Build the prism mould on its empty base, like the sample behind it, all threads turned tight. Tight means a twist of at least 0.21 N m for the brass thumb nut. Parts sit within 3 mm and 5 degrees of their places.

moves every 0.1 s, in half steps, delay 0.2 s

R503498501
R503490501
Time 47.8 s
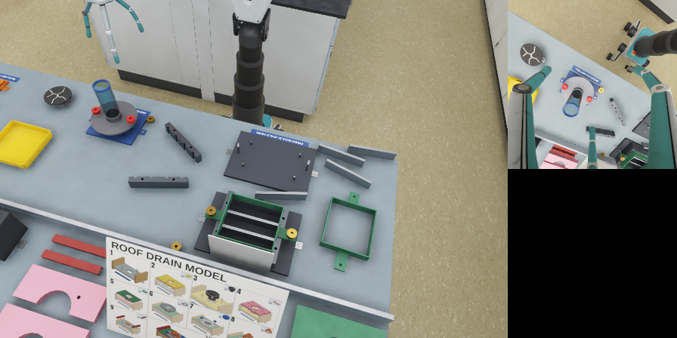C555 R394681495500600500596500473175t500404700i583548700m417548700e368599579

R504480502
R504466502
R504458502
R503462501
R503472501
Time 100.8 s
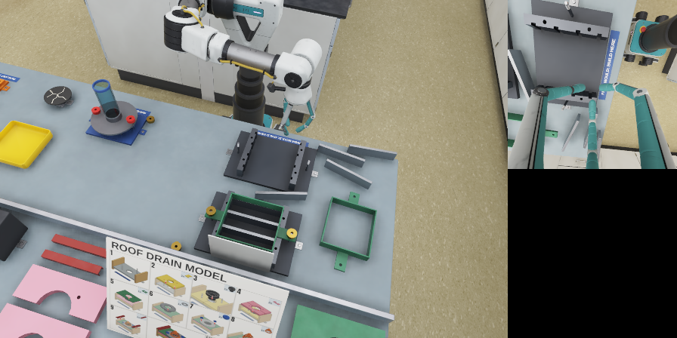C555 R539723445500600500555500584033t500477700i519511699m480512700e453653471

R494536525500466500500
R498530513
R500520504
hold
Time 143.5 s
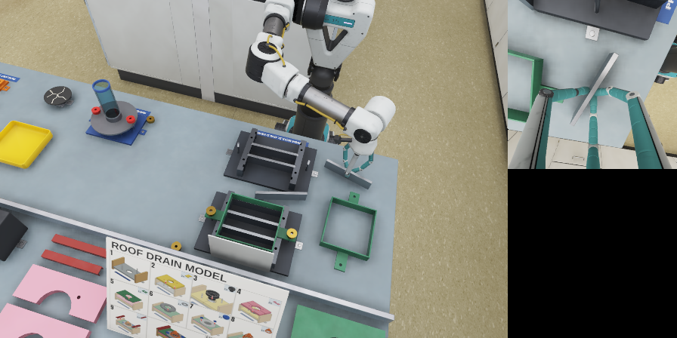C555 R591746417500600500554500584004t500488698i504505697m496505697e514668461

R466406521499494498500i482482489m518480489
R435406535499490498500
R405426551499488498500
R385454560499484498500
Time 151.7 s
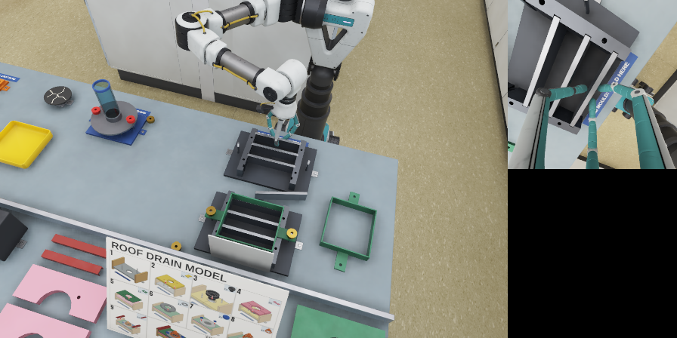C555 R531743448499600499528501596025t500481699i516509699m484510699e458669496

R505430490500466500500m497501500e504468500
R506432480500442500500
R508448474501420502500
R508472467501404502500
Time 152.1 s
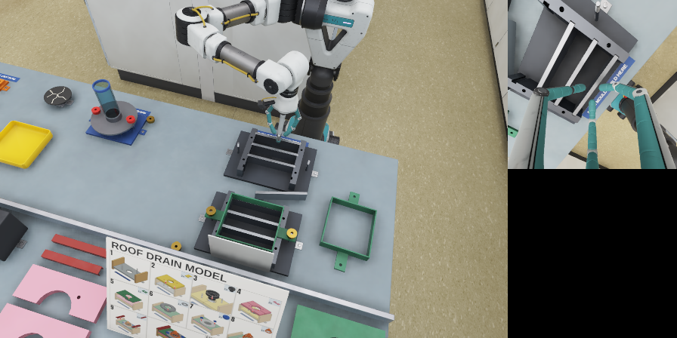C555 R531734446499600499516501599032t500477699i519511699m481511700e458665496

R509486464501398502500
R509496464503396501500
R510498466502396499500e516508481
R510498466500396500500e514504485
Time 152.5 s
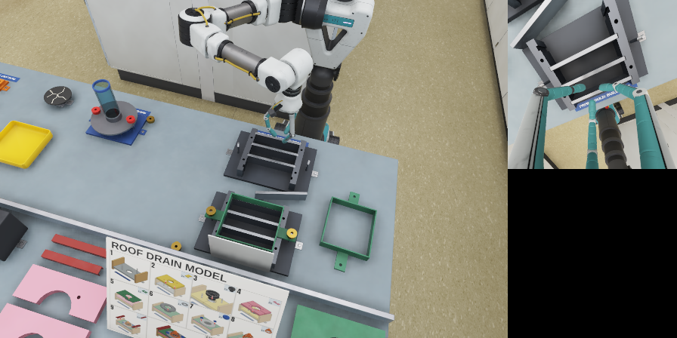C555 R532729440499600499459500591032t500477699i519511699m480511700e461664493

R510498466500396500500
R510498466500396500500
R509498464500396500500
R509498464500396500500
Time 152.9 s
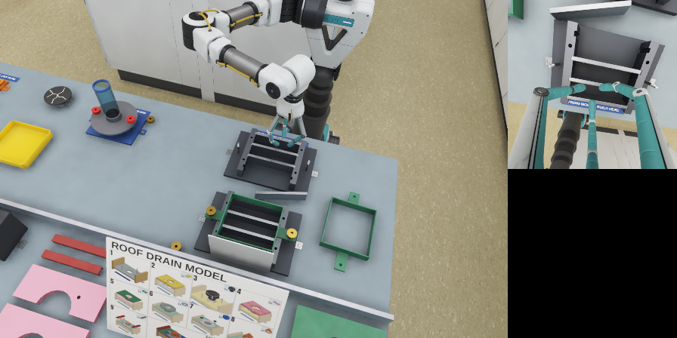C555 R534729434499600500413499549032t500477699i519511699m480511700e464664489

R509496464500396500500
R510496466500396500500
R509498464500396500500
R510498466500396500500
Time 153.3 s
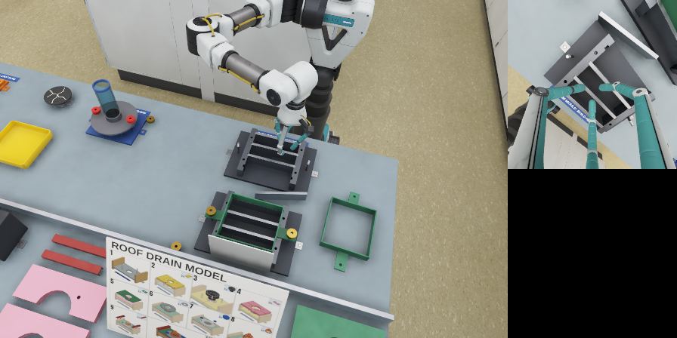C555 R535729427500600500401500488032t500477699i519511699m480511700e468666485

R509498464500396500500e518498484
R510498466500396500500e520498483
R509498464498396501500
R508498467500400500500
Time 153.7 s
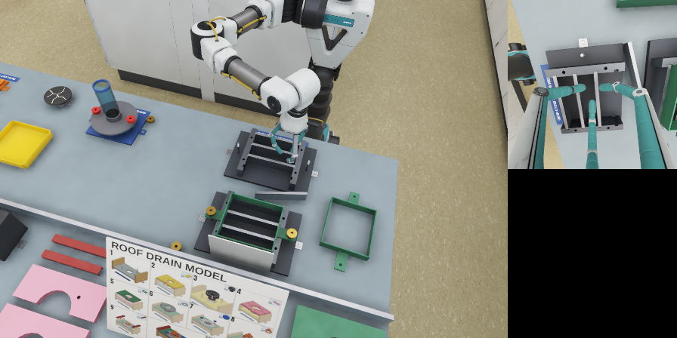C555 R536729421500600500428500431032t500477699i519511699m480511700e472667482

R509498469500408500500
R507498477500426500500
R507498484498444501500
R504496491498466501500
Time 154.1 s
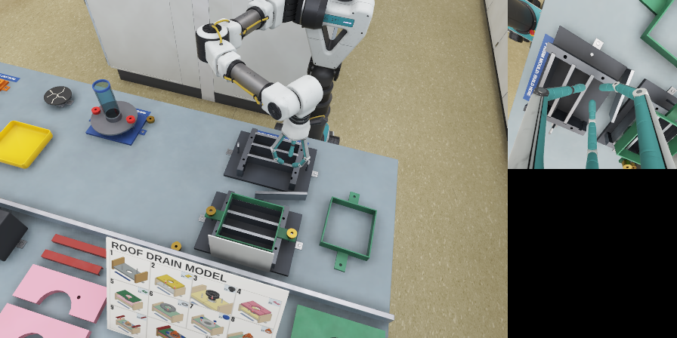C555 R537729415500600500479500402032t500477699i519511699m480511700e476667478

R504496495500480500500
hold
hold
R503498501
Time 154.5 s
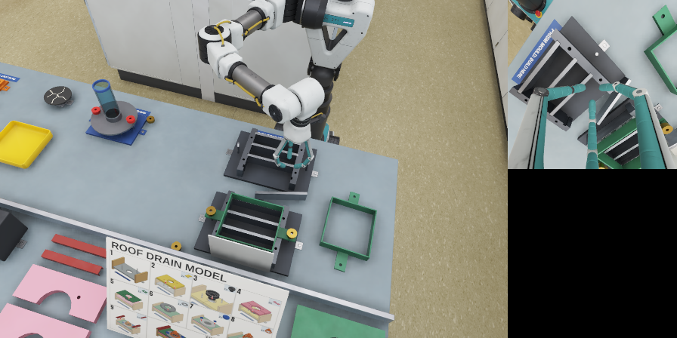C555 R538729413500600500500500400032t500477699i519511699m480511700e477667477

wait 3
B501500500
B510500500
B525500500
B539500500
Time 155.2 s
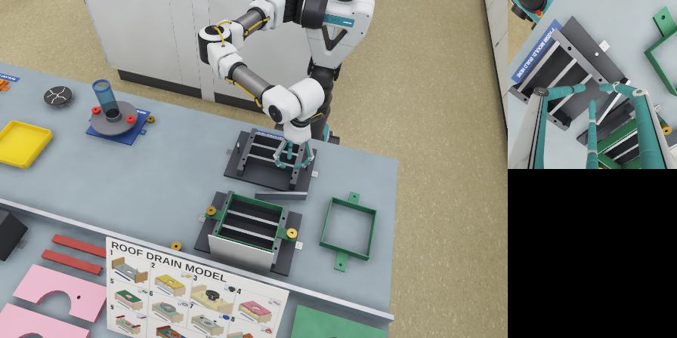C555 R538729413500600500500500400032t500477699i519511699m480511700e478667477

R500502496500500500500 B545500501
R503498501 B542500501
B531500500
B514500500
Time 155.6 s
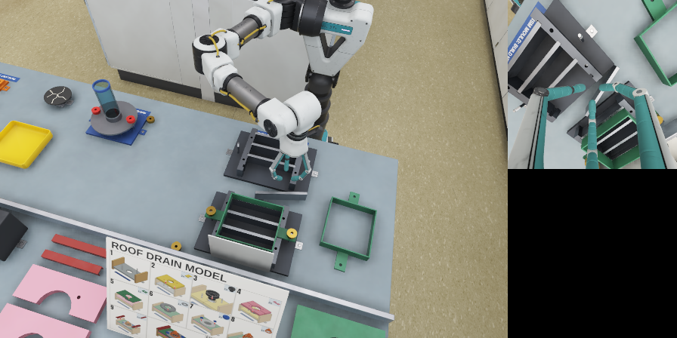C555 R534729398500600500500500400032t500477699i519511699m480511700e474667463

hold
hold
hold
hold
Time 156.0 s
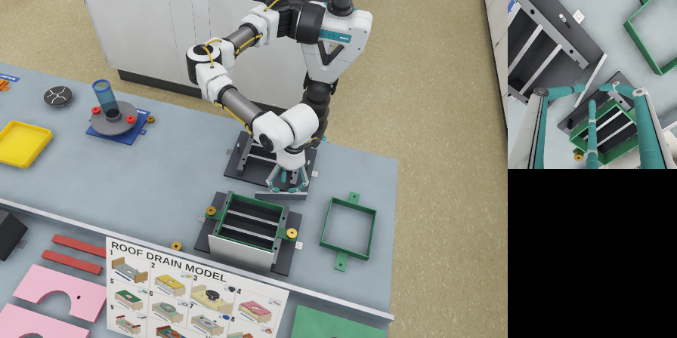C555 R532729391500600500501500400032t500477699i519511699m480511700e472667455

hold
hold
hold
hold
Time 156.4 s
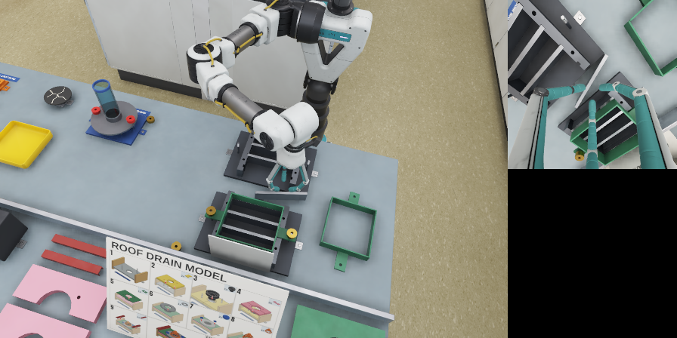C555 R532729391500600500501500400032t500477699i519511699m480511700e472667455

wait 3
R501510502
R501526502
R499552503
R498570504
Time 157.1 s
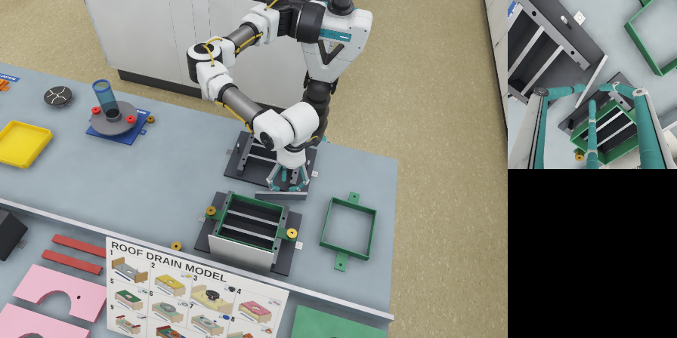C555 R532729391500600500501500400032t500477699i519511699m480511700e472667455

R499572505
R500558507
R501538506
R500522504
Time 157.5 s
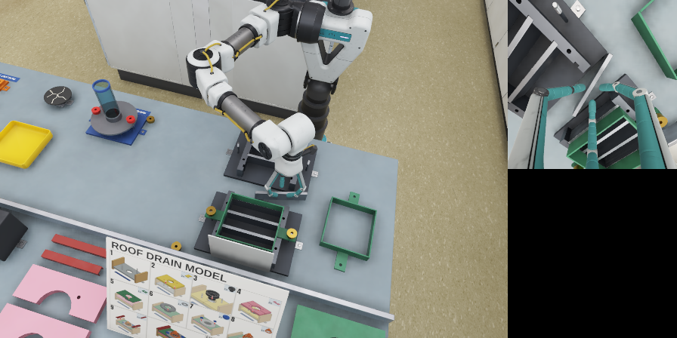C555 R532740391500600500501500400032t500477699i519511699m480511700e471673456

hold
hold
hold
Rt500505500i496497500m505498500
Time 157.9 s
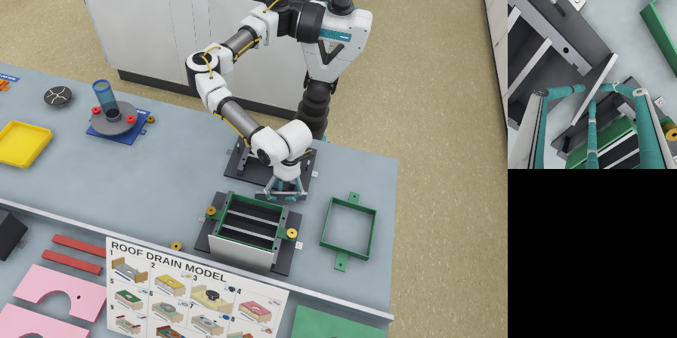C555 R531746392500600500501500400032t500477699i519511699m480511700e470676456

hold
Rt500505500i496498500m504498500
Rt500501500i499500500m500499500
Rt500507498i492496497m508495497
Rt500502500i498499500m502499500
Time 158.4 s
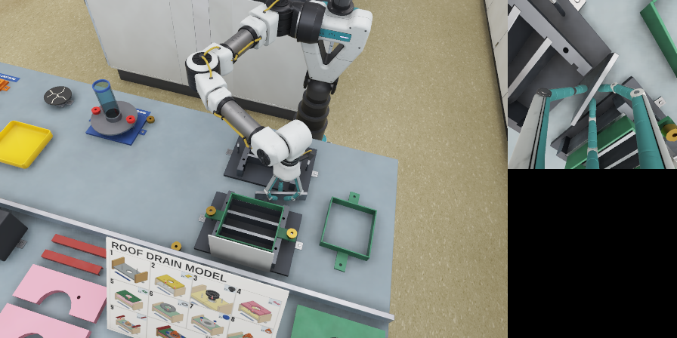C555 R531746392500600500501500400022t500483699i515509699m485509699e470676456

Rt500505499i493496498m507496498
R504498502t500512496i485491494m515490494
Rt500522491i474484487m526484487
Rt500518493i483488492m517488492
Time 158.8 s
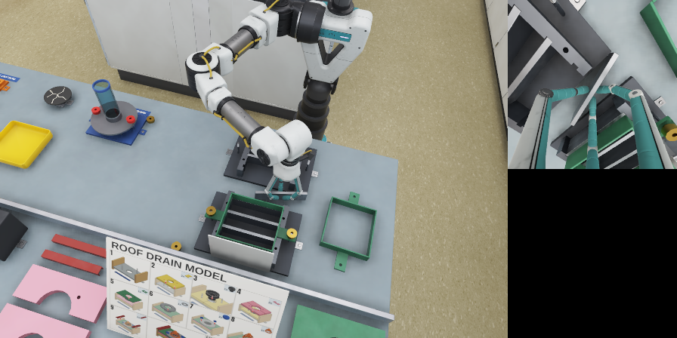C555 R531746392500600500501500400013t500486699i510507698m490507698e470676456

Rt500521492i481486490m520486490
Rt500521492i480485490m521485489
Ri480485489
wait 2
R503484501
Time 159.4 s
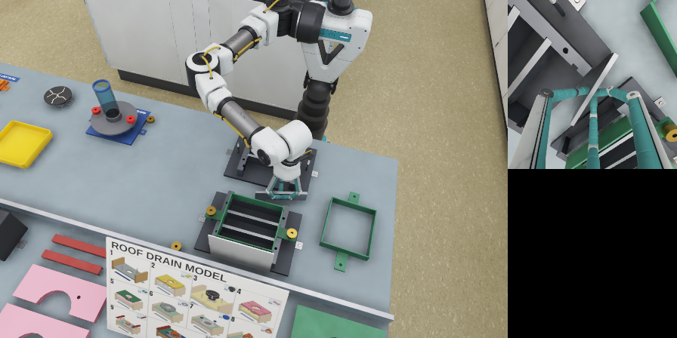C555 R531746392500600500501500400004t500488698i504505696m496505696e470676456

R501466502
R499432505500502500500
R495404515499506498500
R485390530499514498500
R472400547500520496500
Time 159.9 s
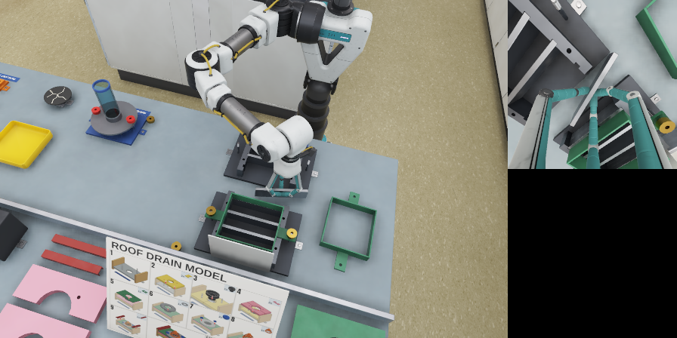C555 R531737393500600500499500400004t500488698i504505696m496505696e469672457

R458434565500530493500
R451470577499534491500t500521491
R454502567499530491500
R469516549500522493500
